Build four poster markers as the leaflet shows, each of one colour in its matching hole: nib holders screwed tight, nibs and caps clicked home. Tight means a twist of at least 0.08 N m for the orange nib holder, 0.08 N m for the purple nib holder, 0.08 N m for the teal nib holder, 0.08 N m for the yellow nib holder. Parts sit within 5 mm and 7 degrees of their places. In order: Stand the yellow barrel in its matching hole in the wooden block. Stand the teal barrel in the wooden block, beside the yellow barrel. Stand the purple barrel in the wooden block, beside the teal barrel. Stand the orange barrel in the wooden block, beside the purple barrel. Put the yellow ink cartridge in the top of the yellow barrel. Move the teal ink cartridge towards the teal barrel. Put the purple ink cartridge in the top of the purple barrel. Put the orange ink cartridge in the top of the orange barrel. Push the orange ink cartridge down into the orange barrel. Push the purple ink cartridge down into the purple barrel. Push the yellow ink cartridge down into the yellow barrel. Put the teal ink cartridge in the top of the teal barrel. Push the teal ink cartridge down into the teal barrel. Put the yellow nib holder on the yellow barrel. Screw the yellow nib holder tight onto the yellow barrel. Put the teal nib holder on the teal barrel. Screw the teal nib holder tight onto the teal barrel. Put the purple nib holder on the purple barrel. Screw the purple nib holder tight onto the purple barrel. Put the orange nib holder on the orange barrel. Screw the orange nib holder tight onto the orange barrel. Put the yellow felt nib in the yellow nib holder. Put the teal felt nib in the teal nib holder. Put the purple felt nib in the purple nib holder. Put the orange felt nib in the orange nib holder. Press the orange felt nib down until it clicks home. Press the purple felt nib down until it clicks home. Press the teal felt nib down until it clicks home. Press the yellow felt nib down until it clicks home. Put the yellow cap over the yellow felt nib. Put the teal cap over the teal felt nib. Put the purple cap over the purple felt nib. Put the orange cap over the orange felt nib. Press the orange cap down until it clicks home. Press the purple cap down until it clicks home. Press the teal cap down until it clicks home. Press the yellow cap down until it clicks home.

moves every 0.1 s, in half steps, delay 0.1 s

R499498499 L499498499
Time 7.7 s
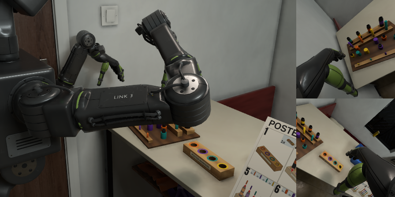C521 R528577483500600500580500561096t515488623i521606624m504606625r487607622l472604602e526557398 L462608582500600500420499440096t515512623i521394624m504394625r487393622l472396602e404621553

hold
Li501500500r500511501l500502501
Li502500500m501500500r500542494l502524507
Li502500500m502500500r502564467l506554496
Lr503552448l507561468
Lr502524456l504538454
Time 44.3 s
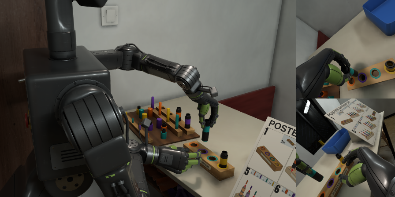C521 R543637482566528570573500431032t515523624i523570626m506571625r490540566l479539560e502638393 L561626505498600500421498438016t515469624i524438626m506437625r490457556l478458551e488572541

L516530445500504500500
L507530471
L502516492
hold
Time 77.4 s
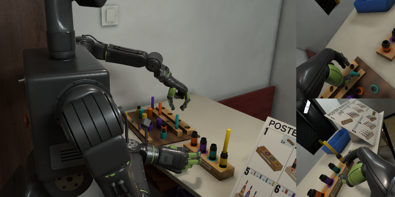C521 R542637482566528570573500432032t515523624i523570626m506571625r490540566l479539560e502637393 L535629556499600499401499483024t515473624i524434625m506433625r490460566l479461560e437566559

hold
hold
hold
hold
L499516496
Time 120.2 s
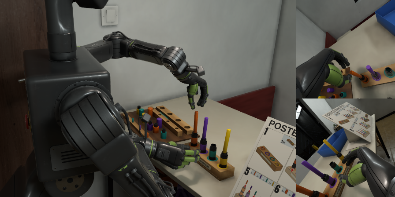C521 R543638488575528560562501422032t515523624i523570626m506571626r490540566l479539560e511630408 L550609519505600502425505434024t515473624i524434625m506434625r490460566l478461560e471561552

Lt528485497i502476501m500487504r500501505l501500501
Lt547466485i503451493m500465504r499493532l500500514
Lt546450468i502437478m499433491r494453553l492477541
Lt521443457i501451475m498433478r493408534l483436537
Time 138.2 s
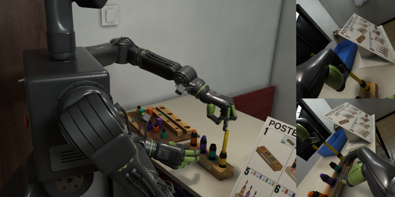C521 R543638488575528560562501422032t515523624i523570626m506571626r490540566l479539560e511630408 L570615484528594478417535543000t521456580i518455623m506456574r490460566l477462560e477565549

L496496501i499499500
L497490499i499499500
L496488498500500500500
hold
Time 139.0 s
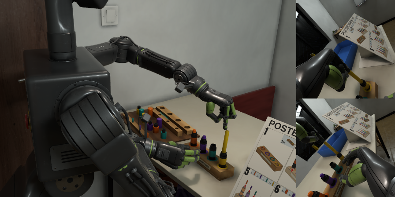C521 R543638488575528560562501422032t515523624i523570626m506571626r490540566l479539560e511630408 L569614485527594478416534543000t521456580i518453624m506456574r490460566l477462560e476564550

L504484499
L506484498
hold
hold
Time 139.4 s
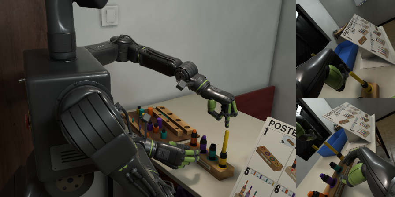C521 R543638488575528560562501422032t515523624i523570626m506571626r490540566l479539560e511630408 L570612485527594478416534543000t521456580i518453624m506456574r490460566l477462560e477563549

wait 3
L496500498
hold
hold
L504508499
L509516499
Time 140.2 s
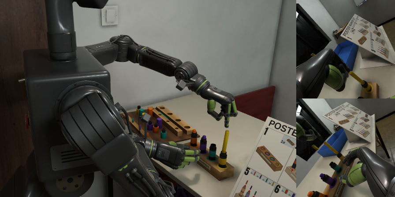C521 R543638488575528560562501422032t515523624i523570626m506571626r490540566l479539560e511630408 L570612485527594478416534543000t521456580i518453624m506456574r490460566l477462560e477563549

L506520498
L501514497
L497510495
L492510491
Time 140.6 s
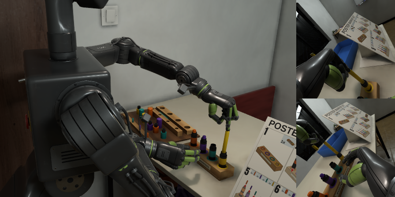C521 R543638488575528560562501422032t515523624i523570626m506571626r490540566l479539560e511630408 L572616485527594478416534543000t521456580i518452624m506456574r490460566l477462560e478565549

L489510491i499500500
L490512492
hold
hold
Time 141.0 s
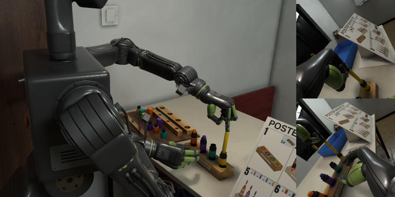C521 R543638488575528560562501422032t515523624i523570626m506571626r490540566l479539560e511630408 L570616484528593478417535543000t521456580i517450625m506456574r490460566l477462560e477566549

L496512498i500503499
hold
Li500504499
L493514497
L488514496i501505498
L488520496
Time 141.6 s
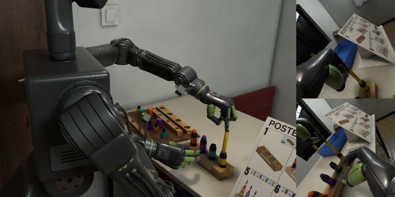C521 R543638488575528560562501422032t515523624i523570626m506571626r490540566l479539560e511630408 L569616484528593478417535543000t521456580i517452625m506456574r490460566l477462560e477566549

L492526498i500503499
L493532500i500503499
L493536500
L496534501i500502499
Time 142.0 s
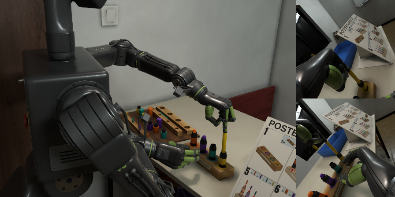C521 R543638488575528560562501422032t515523624i523570626m506571626r490540566l479539560e511630408 L568617483529593478417536543000t521456580i517452624m506456574r490460566l477462560e476568550

hold
Li500501500
hold
L496526501
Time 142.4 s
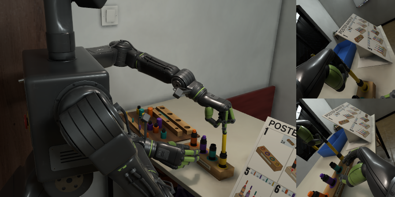C521 R543638488575528560562501422032t515523624i523570626m506571626r490540566l479539560e511630408 L568618483529593478417536543000t521456580i517451625m506456574r490460566l477462560e476568550

L498536501
L499546503
L499554503i501504498
L498554504i501506498
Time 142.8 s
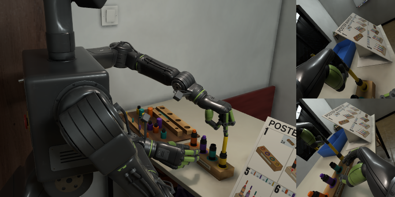C521 R543638488575528560562501422032t515523624i523570626m506571626r490540566l479539560e511630408 L569621483529593477417536543000t521456580i517449626m506456574r490460566l477462560e476570549

L497544502
hold
hold
hold
L496540501
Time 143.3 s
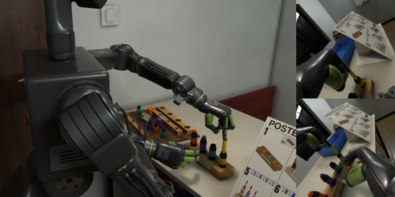C521 R543638488575528560562501422032t515523624i523570626m506571626r490540566l479539560e511630408 L569624484529593477417536543000t521456580i517451625m506456574r490460566l477462560e476571549

L496554501
L496562501
L496564501i500503499
L496564501i500502499
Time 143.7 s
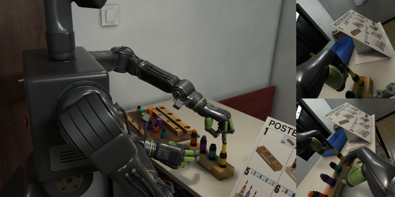C521 R543638488575528560562501422032t515523624i523570626m506571626r490540566l479539560e511630408 L569629484529593477417536543000t521456580i517451625m506456574r490460566l477462560e477576548

L496562501
L496548501i500501499
L494540502
L496520501
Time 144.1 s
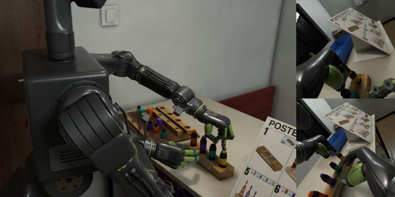C521 R542638488575528560562501422032t515523624i523570626m506571626r490540566l479539560e511630408 L569633484530593477418537543000t521456580i517452624m506456574r490460566l477462560e477578548

L496496501i500499500
L498472501e501472504
L501454497e505460504
L499462496i499498501e502472503
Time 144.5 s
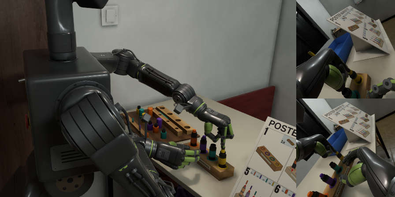C521 R543638488575528560562501422032t515523624i523570626m506571626r490540566l479539560e511630408 L569630484527594478416534543000t521456580i518454624m506456574r490460566l477462560e477572548

Li500498501
hold
hold
hold
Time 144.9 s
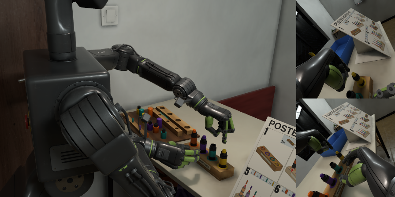C521 R543638488575528560562501422032t515523624i523570626m506571626r490540566l479539560e511630408 L569627484527594478416534543000t521456580i517452625m506456574r490460566l477462560e477571549

hold
L498496497
L497492499
L496478505
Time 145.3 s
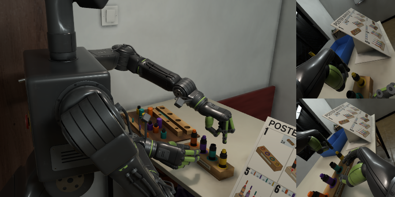C521 R543638488575528560562501422032t515523624i523570626m506571626r490540566l479539560e511630408 L569627484527594478416534543000t521456580i518452625m506456574r490460566l477462560e477571549

L490468521504498502500
L476472553505496504500
L464480578506494505500
L457490593509494506500
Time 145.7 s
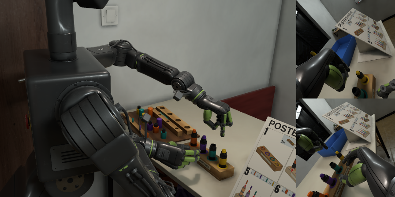C521 R543638488575528560562501422032t515523624i523570626m506571626r490540566l479539560e511630408 L566622493525595481415531542000t521456580i518452625m506456574r490460566l477462560e470565553

L456494595509494506500
L455498598509494506500
L457500597509494506500e435492518
L457502597509492506500e441494513
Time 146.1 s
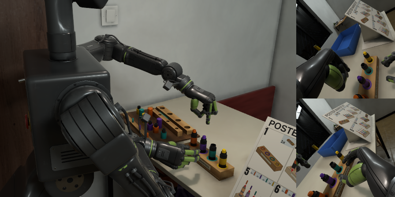C521 R543638488575528560562501422032t515523624i523570626m506571626r490540566l479539560e511630408 L556621514522597488412525540000t521456580i518452625m506456574r490460566l477462560e455563558

L457502597509492506500e444500509
L457504597509494506500e447504507
L457506597509494506500e450502505
L457508597509494506500
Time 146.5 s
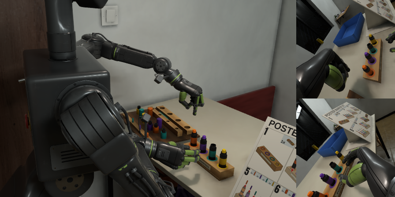C521 R543638488575528560562501422032t515523624i523570626m506571626r490540566l479539560e511630408 L547622536519598495409519536000t521456580i518452625m506456574r490460566l477462560e443563559

L457508597509494506500
L457510597509492506500
L458510594510492508500
L458512594510494508500
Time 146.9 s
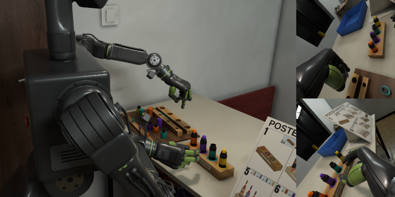C521 R543638488575528560562501422032t515523624i523570626m506571626r490540566l479539560e511630408 L538625558515599502406513532000t521456580i518452625m506456574r490460566l477462560e436565559

L457514597509494506500
L457516597509492506500e487500499
L459518596511492505500e494500499
L459522593511494505500e506504501
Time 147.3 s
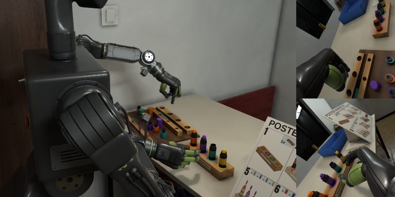C521 R543638488575528560562501422032t515523624i523570626m506571626r490540566l479539560e511630408 L529628579509599509404506528000t521456580i518452625m506456574r490460566l477462560e433565559

L458526591509494506500
L459530593509492506500
L460536587509492506500
L465544577509494506500
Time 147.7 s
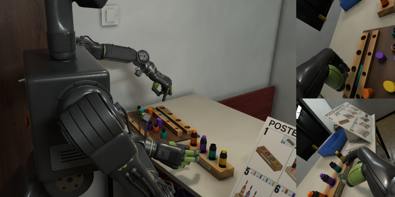C521 R543638488575528560562501422032t515523624i523570626m506571626r490540566l479539560e511630407 L520635601505599516403501524000t521456580i518452625m506456574r490460566l477462560e437568559

L473548560508496504500
L484546533507496503500
L493534512
L497516499503498501500
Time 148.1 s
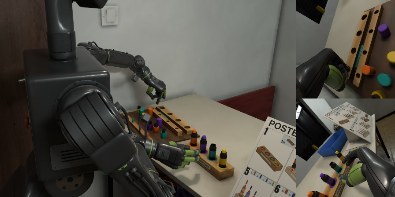C521 R543638488575528560562501422032t515523624i523570626m506571626r490540566l479539560e511630407 L515645612501598520402497521000t521456580i518452625m506456574r490460566l477462560e442573559

hold
hold
hold
hold
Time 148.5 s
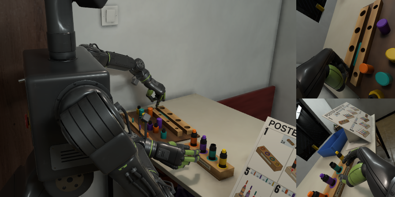C521 R543638488575528560562501422032t515523624i523570626m506571626r490540566l479539560e511630407 L515647612501598521402497520000t521456580i518452625m506456574r490460566l477462560e442573558

hold
L501494497
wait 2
L499498496506508505500
L501502494510518510500
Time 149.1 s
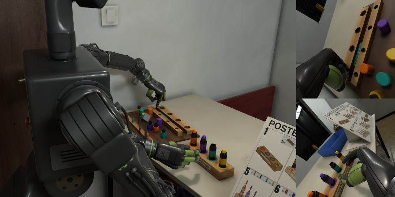C521 R543638488575528560562501422032t515523624i523570626m506571626r490540566l479539560e511630407 L515647612500597523403495522000t521456580i518452625m506456574r490460566l477462560e443573559

L503504493511522512500
L504504495512520511500
L501504494512520511500
L501508494510520510500
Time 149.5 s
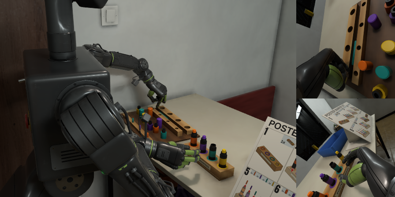C521 R543638488575528560562501422032t515523624i523570626m506571626r490540566l479539560e511630407 L515648612496595531408484536000t521456580i518452625m506456574r490460566l477462560e446574558

L499518496507512507500
L500526493e515508497
L503518486
L508504480
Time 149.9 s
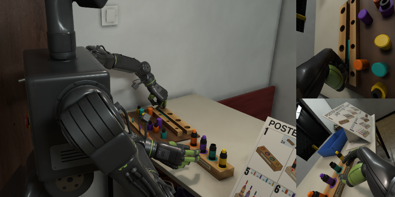C521 R543638488575528560562501422032t515523624i523570626m506571626r490540566l479539560e511630407 L516653611495594534411480541000t521456580i518452625m506456574r490460566l477462560e449575558

L514500467
L518498456
L521496452
L519496453
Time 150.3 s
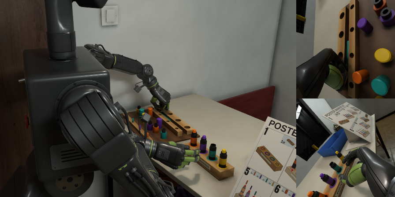C521 R543638488575528560562501422032t515523624i523570626m506571626r490540566l479539560e511630407 L519654603495594534411480541000t521456580i518452625m506456574r490460566l477462560e446573558

L521496452
L521496452
L521496452
L522496454e504488499
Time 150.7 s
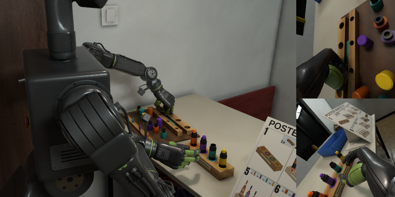C521 R543638488575528560562501422032t515523624i523570626m506571626r490540566l479539560e511630407 L524653593495594534411480540000t521456580i518452625m506456574r490460566l477462560e445571559

L521498452e510488500
L522496454
L519498453
L519498453
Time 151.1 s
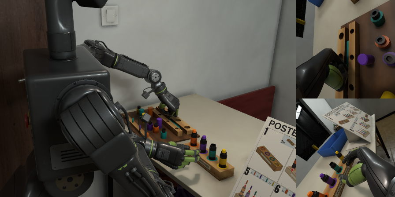C521 R543638488575528560562501422032t515523624i523570626m506571626r490540566l479539560e511629407 L529654584495594534411480540000t521456580i518452625m506456574r490460566l477462560e447569559

L521496452
L522496454
L522498454
L521498452
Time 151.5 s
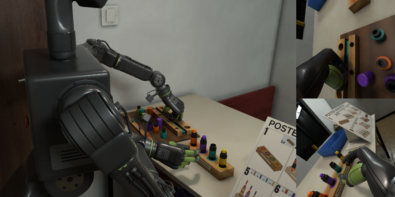C521 R543638488575528560562501422032t515523624i523570626m506571626r490540566l479539560e511629408 L533654574495594534411480540000t521456580i518452625m506456574r490460566l477462560e450568558

L521496452e518490498
L519496453e522488497
L522496454
L520498458
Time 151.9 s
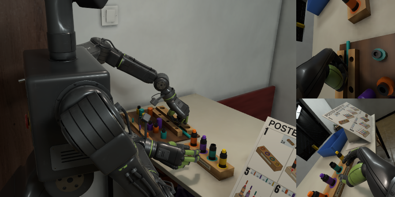C521 R543638488575528560562501422032t515523624i523570626m506571626r490540566l479539560e511629408 L538654565495594534411480540000t521456580i518452625m506456574r490460566l477462560e454567558

L511498470
hold
hold
hold
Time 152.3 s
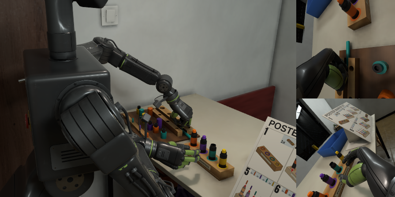C521 R543638488575528560562501422032t515523624i523570626m506571626r490540566l479539560e511630408 L540654561495594534411480540000t521456580i518452625m506456574r490460566l477462560e456567557

hold
L505498489
L508498480
L510498476
L510498476
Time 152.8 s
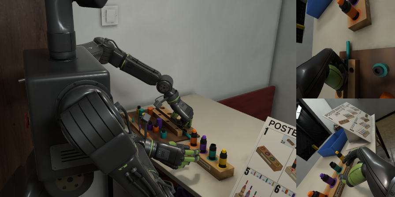C521 R543638488575528560562501422032t515523624i523570626m506571626r490540566l479539560e511630408 L541654559495594534411480541000t521456580i518452625m506456574r490460566l477462560e458567557

L509498477
L509498477
L509498477
L510498479499500498500
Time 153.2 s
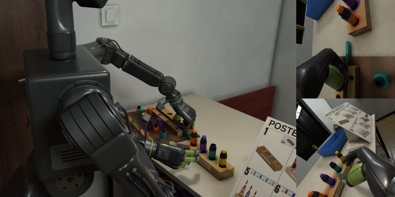C521 R543638488575528560562501422032t515523624i523570626m506571626r490540566l479539560e511630408 L543654554495594534411480541000t521456580i518452625m506456574r490460566l477462560e460567556

L508498480
L508498480
L509498482
L508498483
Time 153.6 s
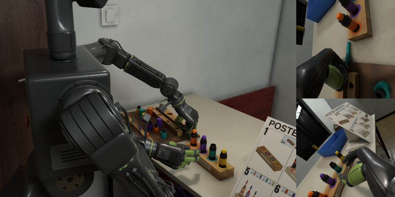C521 R543638488575528560562501422032t515523624i523570626m506571626r490540566l479539560e511630408 L545654551495594534411481541000t521456580i518452625m506456574r490460566l477462560e462567556

L508498483
L508500480
L510500479e520494494
L509496482e514494495
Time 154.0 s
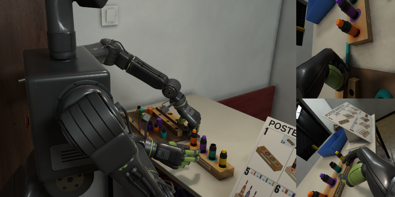C521 R543638488575528560562501422032t515523624i523570626m506571626r490540566l479539560e511629408 L547655547495594533411481541000t521456580i518452625m506456574r490460566l477462560e465567555

L504482492
L499468498
L501452497500500500500
L502444489
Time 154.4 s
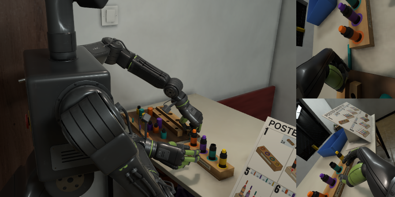C521 R543638488575528560562501422032t515523624i523570626m506571626r490540566l479539560e511630408 L548650546495594534411481541000t521456580i518452625m506456574r490460566l477462560e464565555

L505440487
L504444488
L502464492
hold
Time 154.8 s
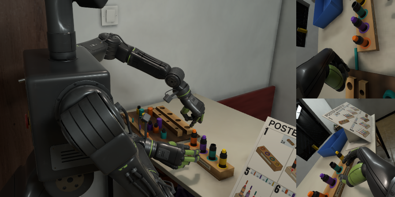C521 R543638488575528560562501422032t515523624i523570626m506571626r490540566l479539560e511630408 L549639544495594533411481541000t521456580i518452625m506456574r490460566l477462560e463561555

hold
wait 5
Lt500500502i499497501
L499498498t499502518i498483504
Lt497519538i497466504
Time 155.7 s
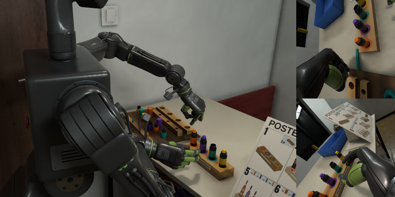C521 R543638488575528560562501422032t515523624i523570626m506571626r490540566l479539560e511630408 L549639544495594533411481541000t521456582i517450625m506456574r490460566l477462560e463561555

Lt495542540i498456500l501500500
Lt495552524i499460496
Lt497540507i500476496
Lt499519499i500486497
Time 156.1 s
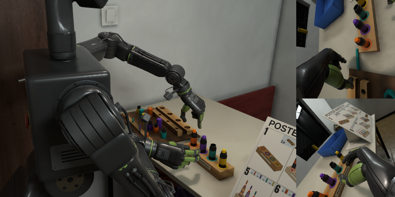C521 R543638488575528560562501422032t515523624i523570626m506571626r490540566l479539560e511630408 L549639544495594533411481541054t516500625i515405627m506456574r490460566l478462560e463561555

Lt500506499i501492498
Lt500502499
Li500497499
L499498496497498499500t500492501i500507501
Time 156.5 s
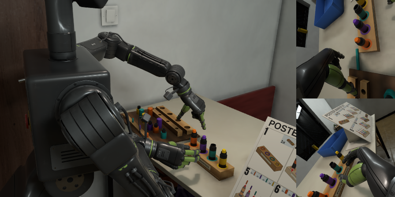C521 R543638488575528560562501422032t515523624i523570626m506571626r490540566l479539560e511630408 L549639544495594533411481541071t515512623i516395624m506456574r490460566l478462560e463561555

L504502495492488498500t500486502i499513501
L507506493485476496500t500486501i500514500e502502499
L510508490481472494500i500513492
L510506490481472494500i501513483
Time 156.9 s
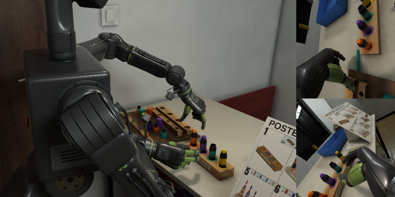C521 R543638488575528560562501422032t515523624i523570626m506571626r490540566l479539560e511630408 L551640543493597525406486531052t515500624i515409625m506456574r490460566l478462560e463562555

L509508492481472494500i501511484
L507510493481472494500t500500497i501510490
L505512494481472494500t500495494i501510498
L504512495483472492500t501489486i501505500
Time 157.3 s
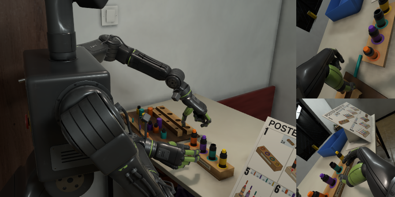C521 R543638488575528560562501422032t515523624i523570626m506571626r490540566l479539560e511630408 L553643541494599510401493512040t515496624i516425608m506456574r490460566l478462560e463565555

L504514495483472492500t501489484i501505500
L504512495480474492500t500491488i500504500
L502514496480474492500t500491494
L501514497481472494500t501490498
